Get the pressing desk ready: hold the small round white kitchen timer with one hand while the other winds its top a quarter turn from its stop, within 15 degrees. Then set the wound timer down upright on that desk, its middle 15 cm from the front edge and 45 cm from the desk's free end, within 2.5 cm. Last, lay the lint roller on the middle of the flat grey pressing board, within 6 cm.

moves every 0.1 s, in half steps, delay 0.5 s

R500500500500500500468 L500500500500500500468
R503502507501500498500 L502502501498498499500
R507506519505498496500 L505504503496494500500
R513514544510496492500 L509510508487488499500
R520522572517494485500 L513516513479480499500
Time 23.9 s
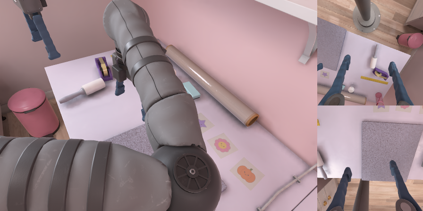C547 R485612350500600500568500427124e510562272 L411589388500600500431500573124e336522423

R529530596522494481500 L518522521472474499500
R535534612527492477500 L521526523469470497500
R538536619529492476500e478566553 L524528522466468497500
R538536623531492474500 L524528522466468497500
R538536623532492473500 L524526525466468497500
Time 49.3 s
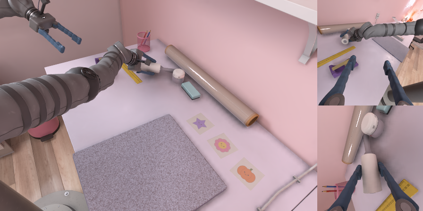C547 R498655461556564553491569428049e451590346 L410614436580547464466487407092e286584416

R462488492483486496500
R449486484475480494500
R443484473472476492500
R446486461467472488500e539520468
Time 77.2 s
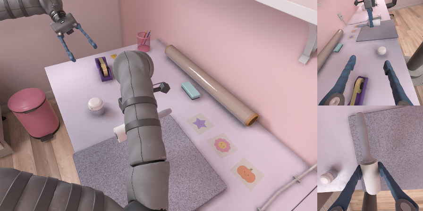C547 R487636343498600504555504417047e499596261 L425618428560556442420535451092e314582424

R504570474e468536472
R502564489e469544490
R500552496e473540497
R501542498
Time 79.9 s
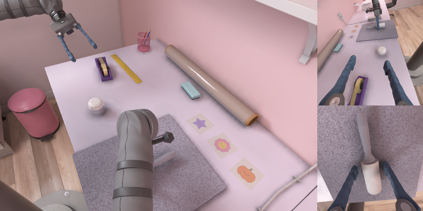C547 R492658316500600500555500416082e488599232 L425618428560556442420535451092e314582424

R500414500e535438508
R500430500e527448506
R500450500
R500470500
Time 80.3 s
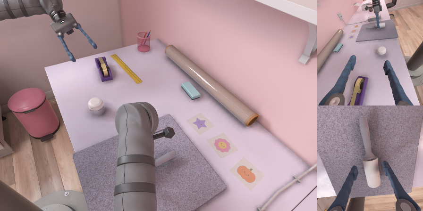C547 R492651316500600500555500416082e491595232 L425618428560556442420535451092e314582424

R500486500
hold
hold
hold
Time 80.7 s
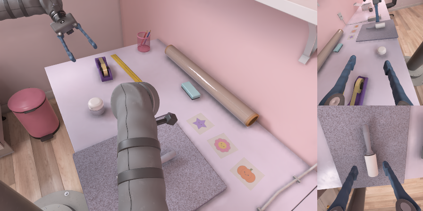C547 R492637316500600500555500416082e497585233 L425618428560556442420535451092e314582424

hold
hold
hold
hold
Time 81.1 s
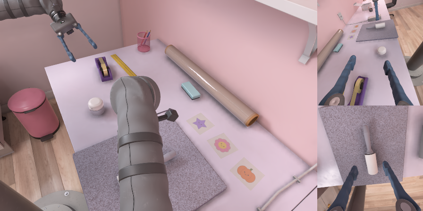C547 R492634316500600500555500416082e498582233 L425618428560556442420535451092e314582424

hold
hold
hold
hold
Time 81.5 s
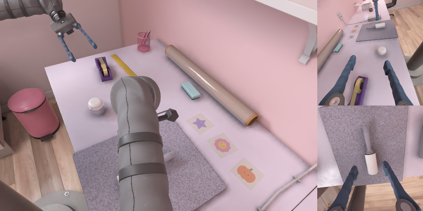C547 R492634316500600500555500416082e498582233 L425618428560556442420535451092e314582424

hold
hold
hold
hold
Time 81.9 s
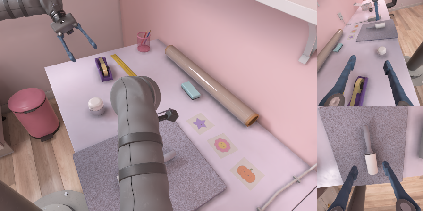C547 R492634316500600500555500416082e498582233 L425618428560556442420535451092e314582424

done
